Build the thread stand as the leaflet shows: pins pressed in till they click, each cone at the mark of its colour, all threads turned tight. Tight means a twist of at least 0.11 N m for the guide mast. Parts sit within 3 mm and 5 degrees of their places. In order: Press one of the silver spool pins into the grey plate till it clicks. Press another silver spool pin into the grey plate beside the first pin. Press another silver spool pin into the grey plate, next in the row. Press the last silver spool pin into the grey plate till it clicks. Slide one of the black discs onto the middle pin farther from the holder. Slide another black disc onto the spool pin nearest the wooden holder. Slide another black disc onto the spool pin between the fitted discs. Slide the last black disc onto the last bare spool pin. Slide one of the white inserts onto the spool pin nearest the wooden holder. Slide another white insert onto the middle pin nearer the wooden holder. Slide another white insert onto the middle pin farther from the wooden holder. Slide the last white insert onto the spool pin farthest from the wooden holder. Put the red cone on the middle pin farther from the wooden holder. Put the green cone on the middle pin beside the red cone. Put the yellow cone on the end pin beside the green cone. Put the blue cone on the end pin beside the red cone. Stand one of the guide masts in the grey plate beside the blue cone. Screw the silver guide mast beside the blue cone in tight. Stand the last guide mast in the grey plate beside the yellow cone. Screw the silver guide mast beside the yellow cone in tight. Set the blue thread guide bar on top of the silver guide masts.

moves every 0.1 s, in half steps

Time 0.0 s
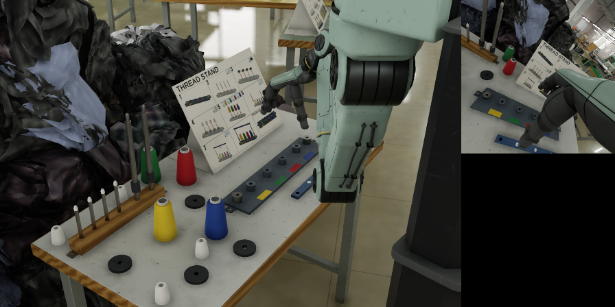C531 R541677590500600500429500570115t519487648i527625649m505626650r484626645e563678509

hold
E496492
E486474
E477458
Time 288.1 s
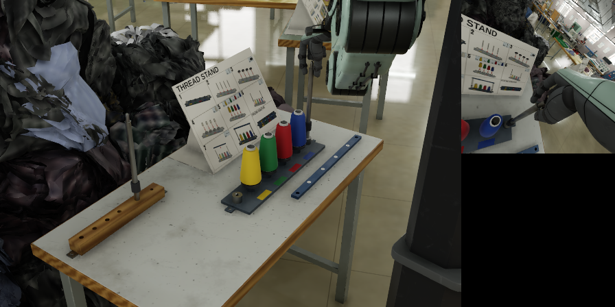C531 R568669653500600501468499595000t506542649i535569650m508553582r487550572e571625541

Rt507511499i496490498m500500501
Rt511512498i493487496m500500501r500500501
Rt512507500i495492498m500500501
Rt512507499i496493497m500500501
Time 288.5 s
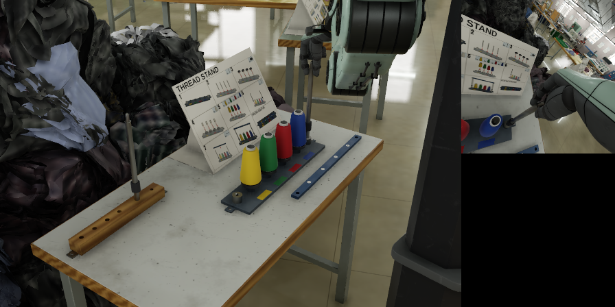C531 R568669653500600501467499595000t508546649i531564650m508553583r487550574e571625541

Rr500500501
Rt513508498i496493496m500500501
Rt515509497i496493496
Ri495492496
Rt517510497i496492496
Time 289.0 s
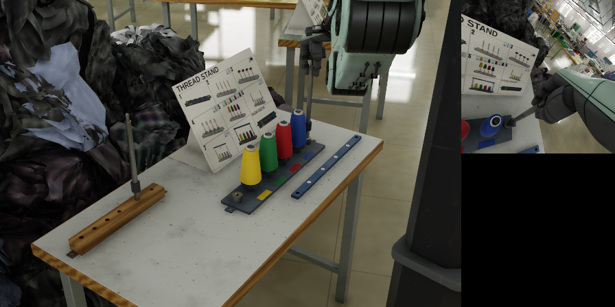C531 R568669653500600501467499594000t508545648i527567649m508553584r486550575e571625541

Ri497490496
hold
Rt509510497i500489496
Rt507502499i500497499
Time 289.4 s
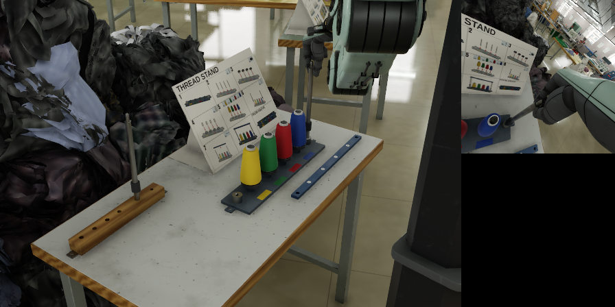C531 R569669654500600501468499595000t514545648i522568649m508553584r486550575e572625541

Rt506494500i499505500
Rt507492501i499507500
Rt505494501
R496500498i500503500
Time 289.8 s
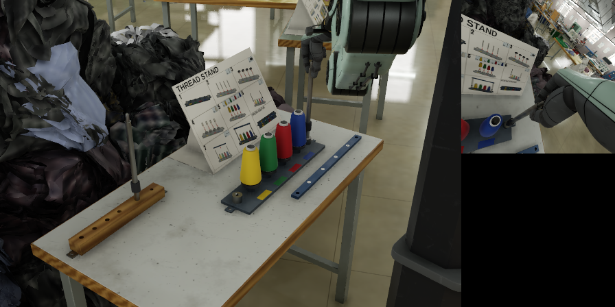C531 R568669653500600501467499595008t520537649i521574649m508553584r486550575e571626541

Rt499499500i501501500
hold
Rt500501500i499500500m500500501
Rt501500500i499501501m500500503r500499504
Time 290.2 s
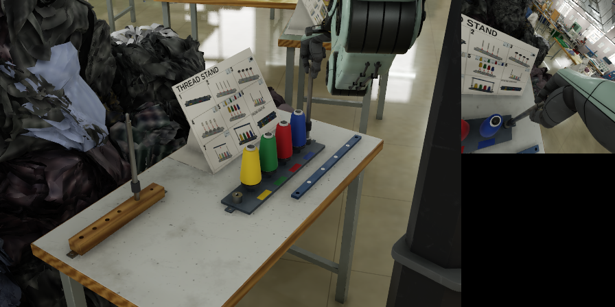C531 R568669653500600501467499595009t519536649i522575649m508553584r486550575e571626541

Rt501500500r500498505
R500498500499500497500t500498500i500502501m499500503r500499504
R497494501504494486500i500501500
R493490501509488476500m500500502
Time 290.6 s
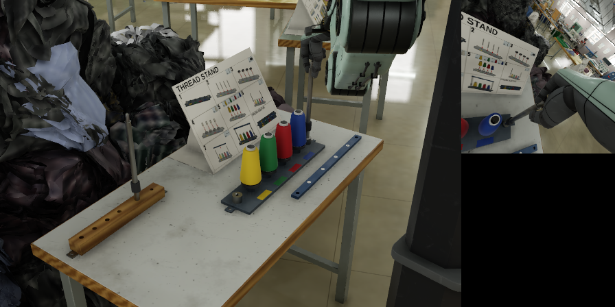C531 R568668653504600502466499594011t520535649i521577650m508553588r487548580e570626541

R490494498513486468500m500499502
R489498495514486467500
R492502494515484469500
R494502495515484469500
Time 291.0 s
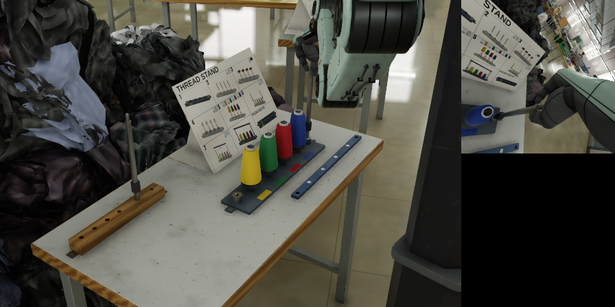C531 R567667653526595514455499589011t520535649i521577650m508552590r487549580e565632537

R495504496516486470500
R493504497516486470500
R494504495516486470500
R494504495519486469500
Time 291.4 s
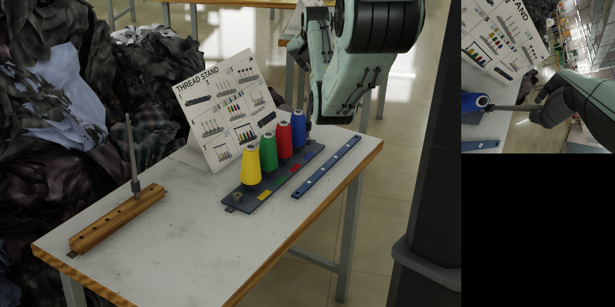C531 R567667653544584530445499584011t520535649i521577650m508552590r487549580e561640530

R496506494521484470500
R496506494522484473500
R498504495521486474500
R498506495522486473500
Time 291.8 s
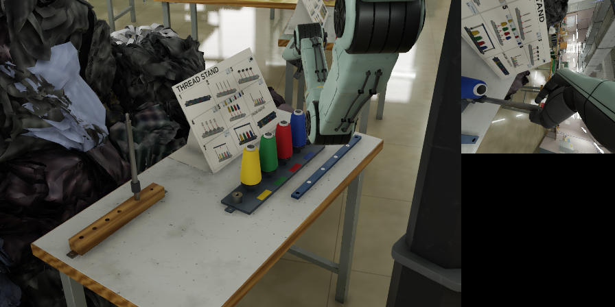C531 R567668652556567548436499577011t520535649i521577650m508552590r487549580e558648521

R498506495524486474500
R499506493523484475500
R498506495525484476500
R500508496525486476500
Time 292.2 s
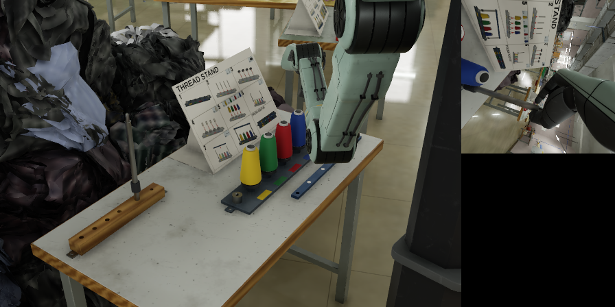C531 R566668652561546565427499569011t520535649i521577650m508552590r487549580e558654512

R500506496516492485500
hold
hold
hold
R500502500t500503500i500497500
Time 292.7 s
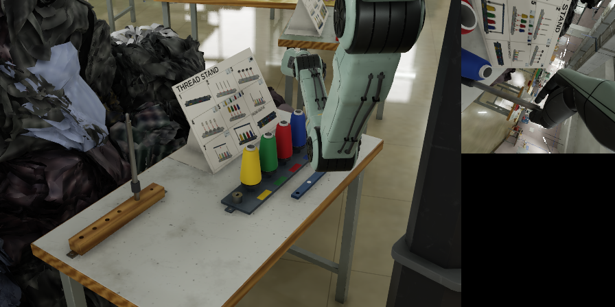C531 R567668652561537570425500566011t520535649i521577650m508552590r487549580e558656508

R500504500t500505500i500495500
Rt500505500i500495500
Rt499500500i501495500
R500500500t500499500i501495500
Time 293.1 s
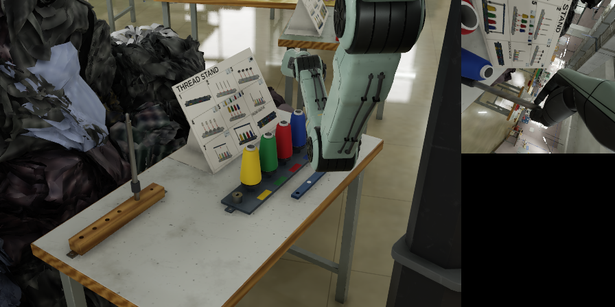C531 R567669652561537570425500566005t519538649i521572650m508552590r487549580e558656508

Ri501495500
Rt501508498i501494498
Rt502522493i503481492m500500497r500500497
Rt504534487i506469485m500499496r500500496
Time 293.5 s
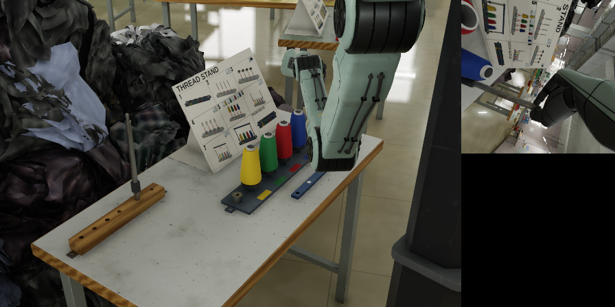C531 R567669652561537570425499566002t519539648i522568650m508552588r487549578e558656508

Rt504537484i506466482
R497500501500510500500i507466482m500500496r500500497
R496500503500522500500m500500496r500500497
R496500505501528498500m500500496r500500497
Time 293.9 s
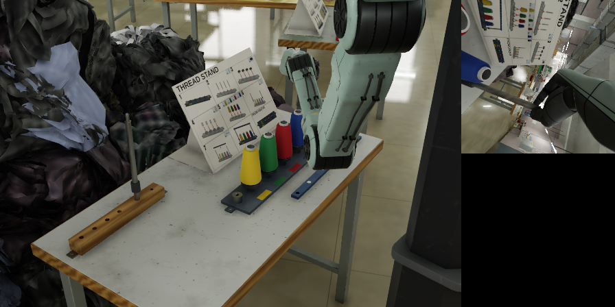C531 R567669652568537563432499573001t519540648i522568650m508552583r487549574e557655510

R496500505501530498500m500500496r500501497
R496500505498532499500t505537484m500500496r500501497
R496500505498534499500
R496500505500536500500t506538483i507468483m500501497r500501497
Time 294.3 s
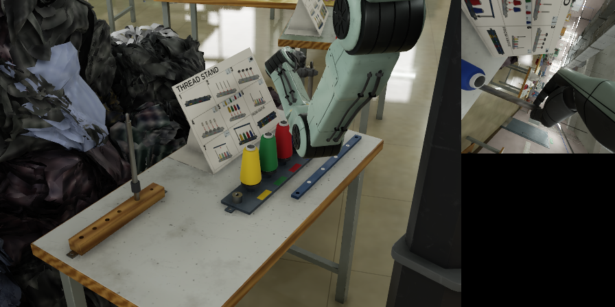C531 R566669653581537545452499588002t518539649i522566649m508552579r487550570e551651516

R497500505500536500500
R497500505498536499500i506469484m500501498r500501498
R498500504498536499500
R498498504500532500500
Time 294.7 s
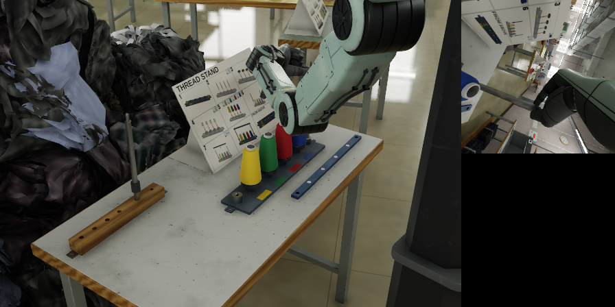C531 R566669653590537523476499597002t518538649i523566649m508553577r486551568e544642526

R497498501500518500500
R499498497498506499500
hold
hold
Rt504527491i503480492
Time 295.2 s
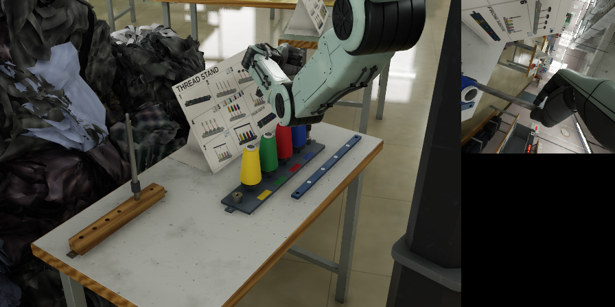C531 R566669653591537519480499598003t518538649i523566649m508553577r486551568e542638530

R499496497t501507498i501495498
R499492497t500499500i500501500
R497490496
R486486496t500499500
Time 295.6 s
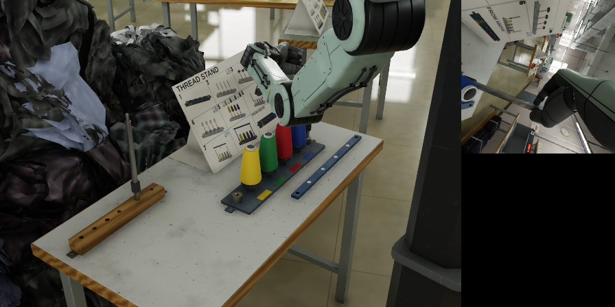C531 R566668653591537518481499598006t519536649i522569649m508553577r486551568e542638530

R470484493i500500499
R444478487499500502500t500496500i500503500
R423472479498500504500t500494500i499509501m500500502r500499504
R412474465497498507500t500496499i498509501m500499509r500498507
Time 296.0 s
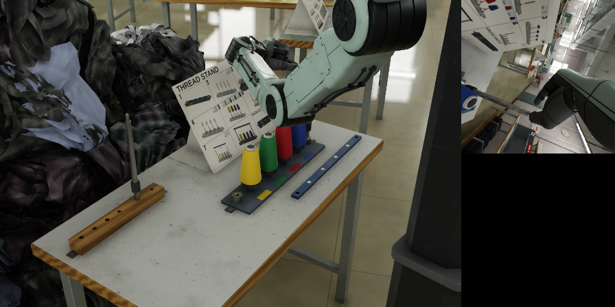C531 R555663650590539518480499598010t518533649i522572649m508553577r487550569e537638529

R409480453494494513500t501499500i498507501m500499508r500497508
R413486446492494516500m500500504r500499507
R415490440491494520500t501501500m500500503
R415492437490492522500i500501500
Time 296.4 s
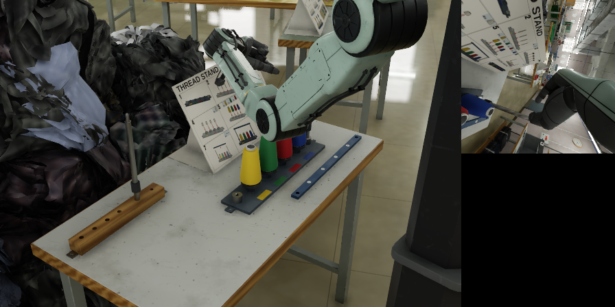C531 R532660637583552521474502597014t519532649i520579650m508552585r487548578e531642521

R417494437490492522500m500500503r500500501
R418492435489492524500m500500503r500500501
R418492435487490527500
R419492437487490527500m500501502
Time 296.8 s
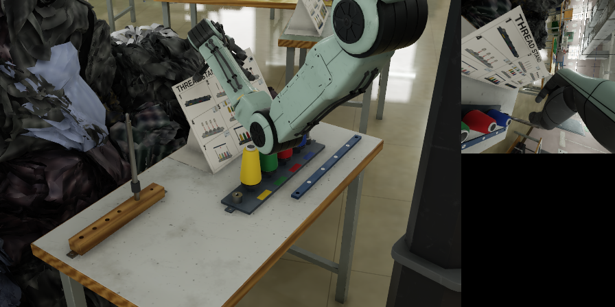C531 R513659623570568523466504594014t519533649i521580650m508552589r487548579e528646514

R420494436487490527500
R420492436486490529500
R419492437486490529500
R419492437486490529500
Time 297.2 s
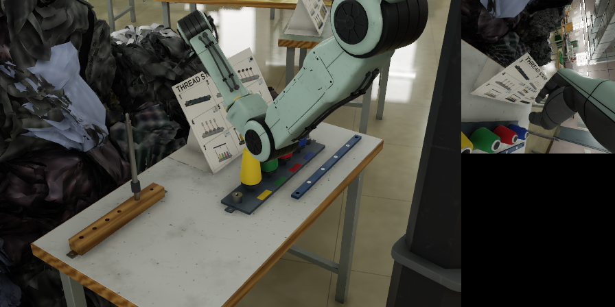C531 R495658609552583521457504590015t520533649i521580650m508553589r487548580e525648510

R419492437485490531500
R421490438485490531500
R418490439486488529500
R418490439487488527500
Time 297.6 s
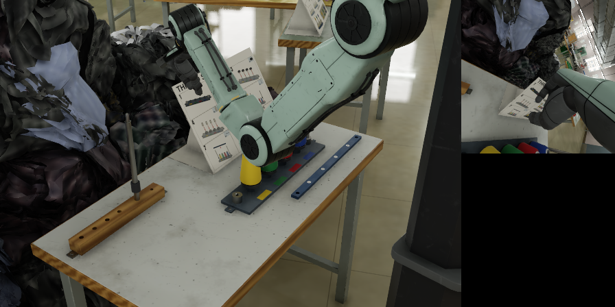C531 R476656595531594516448502586015t520533649i521580650m508553589r487548580e522649507

R418490439487490527500
R417490441487492527500
R416490443488490525500
R416490443492490523500
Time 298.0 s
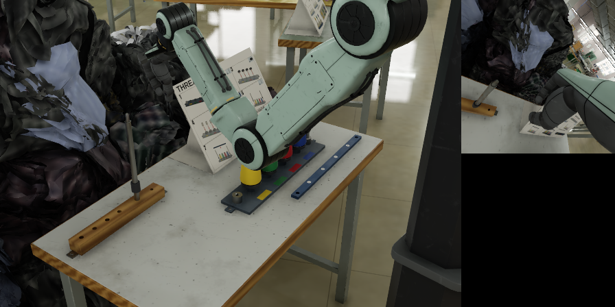C531 R457654581512599510442499581015t519533649i521580650m508553589r487548580e518649504

R416490443492492521500
R419492446491494518500
R425494453492494516500
R446500465495496511500
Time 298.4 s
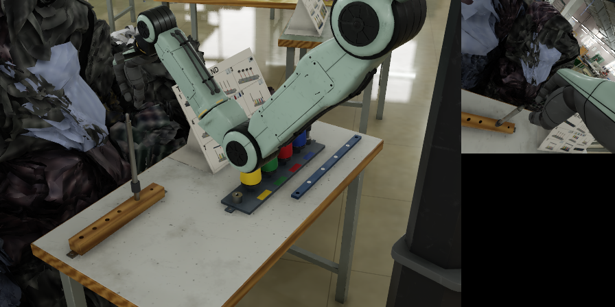C531 R439652570500600505438495579015t520533649i521580650m508553589r487548580e513648500

R466506477497498507500
R485504491
R496502498
hold
hold
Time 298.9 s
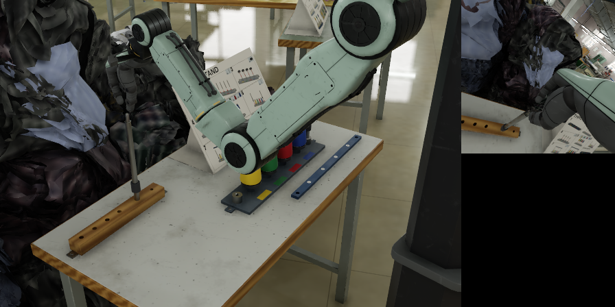C531 R436653568497600504438495578015t520533649i521580650m508553589r487548580e512648499

hold
R501512498
R501526498
R502540496
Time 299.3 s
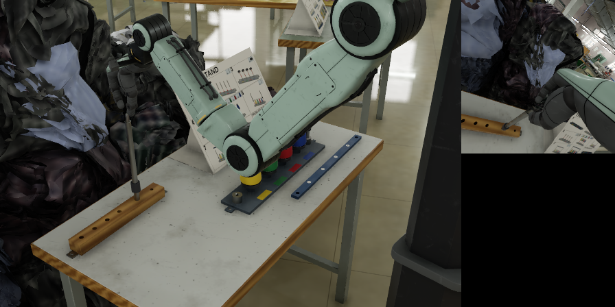C531 R436657568497600504438495578015t520533649i521580650m508553589r487548580e514649498

R501546498
R501546498
R500538500
R500528500
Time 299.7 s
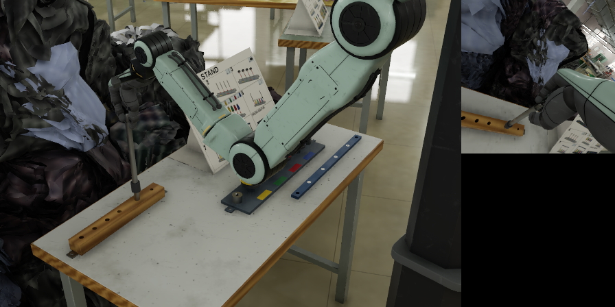C531 R436666567497600504438495578015t520533649i521580650m508553589r487548580e517652495

R502518501
R500508500
hold
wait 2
Rt500503500i500497500
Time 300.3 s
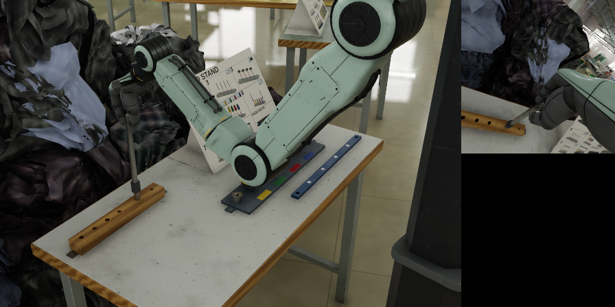C531 R436668567497600504438495578014t520533649i521580650m508553589r487548580e518653495

Rt500505500i500495500
Ri500495500
Rt500504500i501495500
Rt500504500i501495500
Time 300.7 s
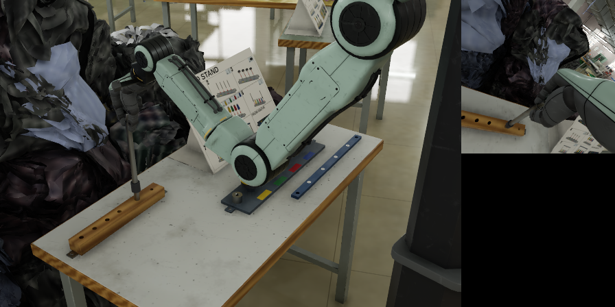C531 R436668567497600504438495578006t520538649i521573650m508553589r487548580e518653495

Rt500504500i501495500
Rt500504500i500495500
Rt500503499i500496499
Rt500509497i501491497m500500497r500500497
Rt501514495i502486495m500499496r500500496
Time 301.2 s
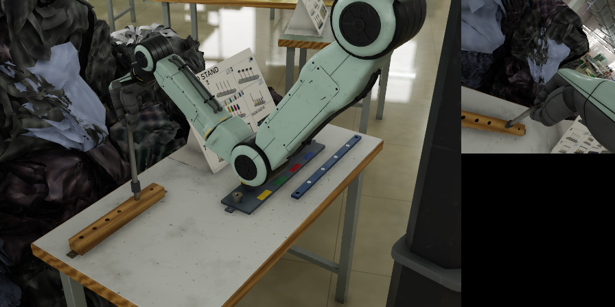C531 R436668567497600504438495578003t520540649i521571651m508553589r487548579e518653495

R500494500t501515495i502486495m500500496
R501482498t502516496i503485495m500500496r500500497
R503468499m500500496r500500497
R504458500m500500496r500500497
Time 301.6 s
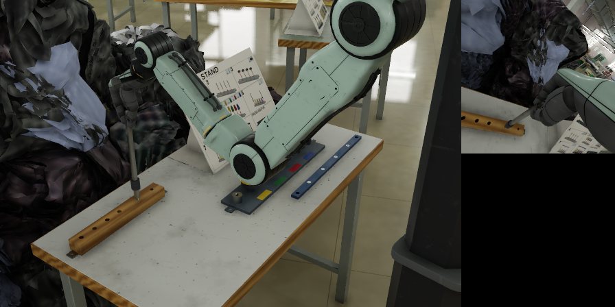C531 R436665567497600505438495578001t519541649i522570650m508553583r487549574e517652495

R516456503t502515495m500500496r500501497
R537460506m500500496r500501497
R559468510
R579474515500502500500m500501497r500501497
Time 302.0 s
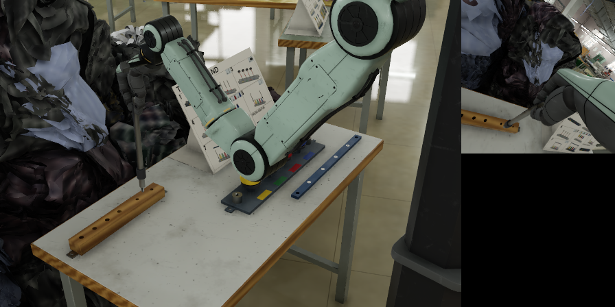C531 R444656568497600505438494578001t519541649i522570650m508553578r487550570e518652498

R592482517
R595488518499502497500
R595492518499502497500t503515495m500500499r500502499
R597494519
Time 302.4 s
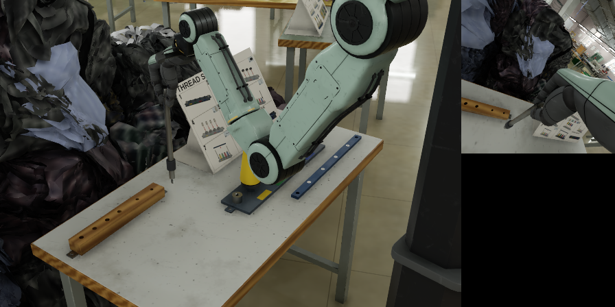C531 R464653572497600505439494579002t519541648i522570650m508554576r486551568e528655499

R598500517498502499500
R595502518
R587504517499502497500
R575508515501502498500
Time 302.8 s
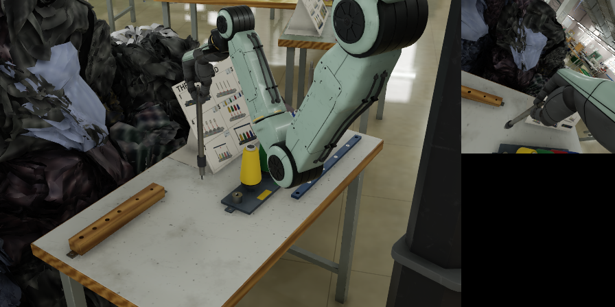C531 R485653576497600505440494580002t519541648i522570650m508554576r486552568e538658499

R555514510
R533514505
R516510503
hold
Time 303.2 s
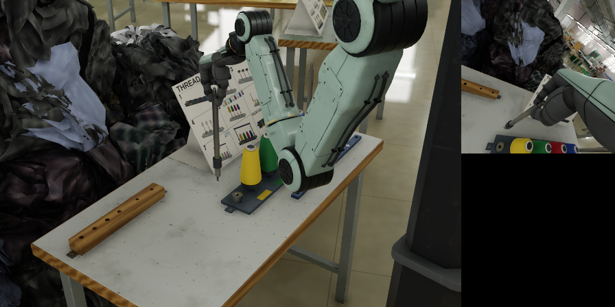C531 R493656578497600505441494580002t519541648i522570650m508554576r486552568e542660497

R500502500
hold
hold
R506500496
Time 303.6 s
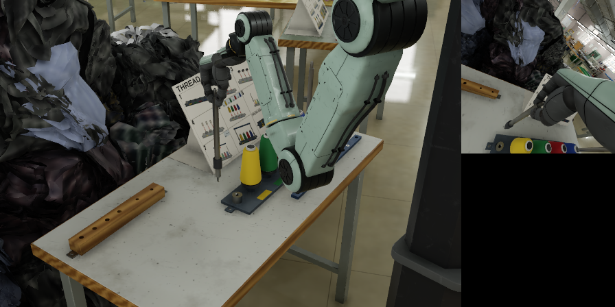C531 R493656578498600505441494580002t520541648i522570650m508554576r486552568e542660497

R515502492
R523506489
R527508484
R531508481
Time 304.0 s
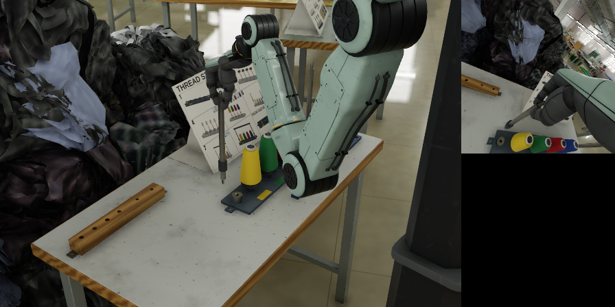C531 R498658575497600505441494580002t520541648i522570650m508554576r486552568e545662494

R533508482t504515495
R533510482
R530510483502500501500
R524506487
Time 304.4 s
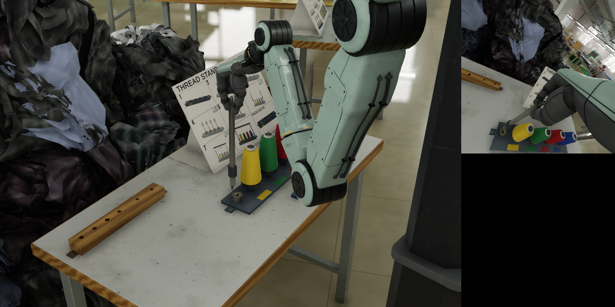C531 R505660572497600506441493580002t520541648i523570650m508554576r486552568e549664488

R516504490
R509502495
hold
hold
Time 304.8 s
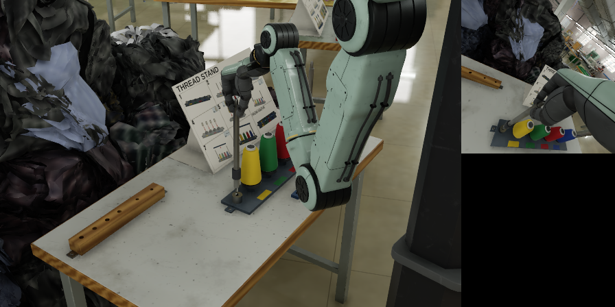C531 R507661570497600506441493580002t521541648i523570650m508554576r486552568e550665486

R501500498
R501500494
R501502494
R501502494
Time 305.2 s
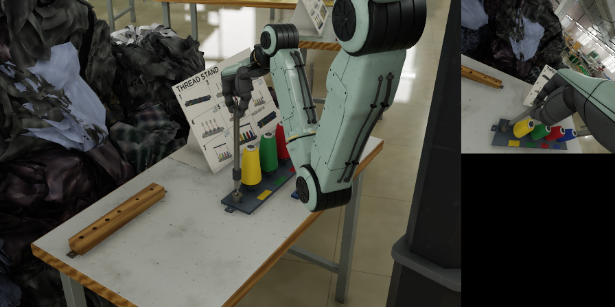C531 R507661570497600506441493580002t521541648i523570650m508554576r486552568e551665486

R501502494
R501502494
R502502492
hold
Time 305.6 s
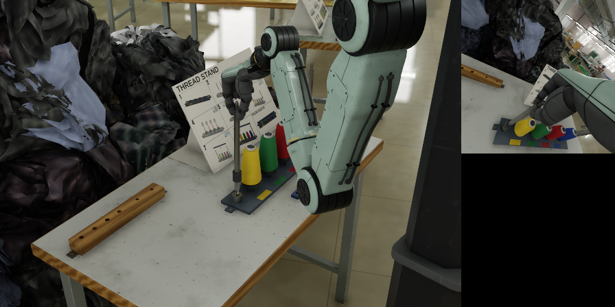C531 R507662568497600506441493580002t521541648i523570650m508554576r486552568e551665484

R500500496
hold
hold
hold
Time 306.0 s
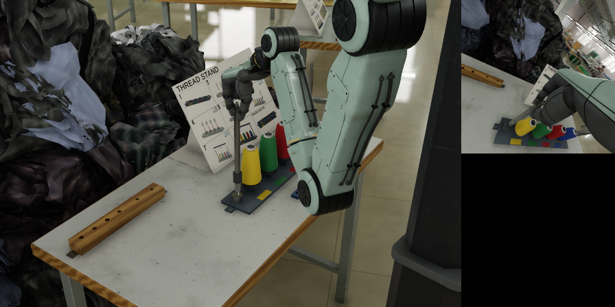C531 R507662568497600506441493580002t521541648i522570650m508554576r486552568e551665484

R500500500
R500504500
R501508498
R501510498
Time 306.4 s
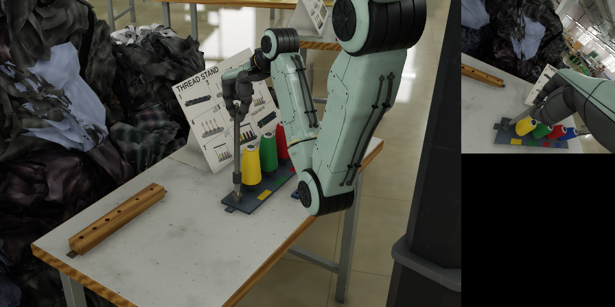C531 R507663568497600506441493580002t521541648i522570650m508554576r486552568e551666483

R502508501
R501506503
R500508504
R498508508
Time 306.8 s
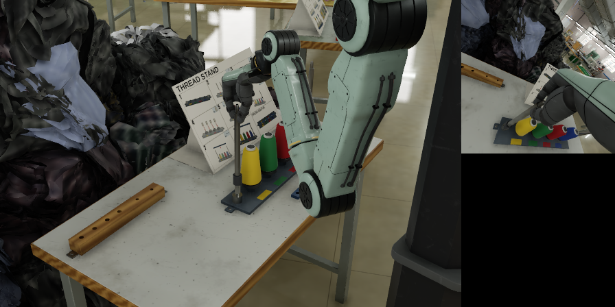C531 R507664568497600507441493580001t521542648i522570650m508554576r486552568e552666482

R500500500
hold
hold
hold
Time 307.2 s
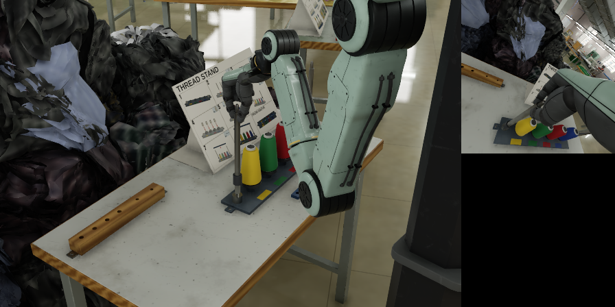C531 R507664568497600506441493580002t521542648i522570650m508554576r486552568e552666483

hold
hold
R500492500
R500482500
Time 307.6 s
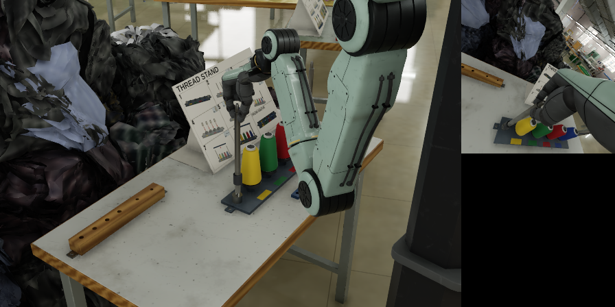C531 R508663568497600506441493580002t521542648i522570650m508554576r486552568e551666483

R496476503
R494474504
R483478512
R471484519
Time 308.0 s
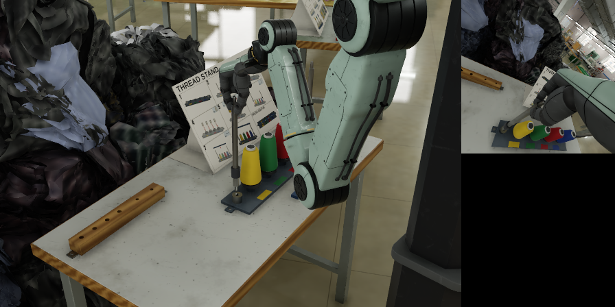C531 R505658570497600506441493580002t521542648i522570650m508554576r486552568e549664488

R464490525
R463494527
R463494527
R464494525
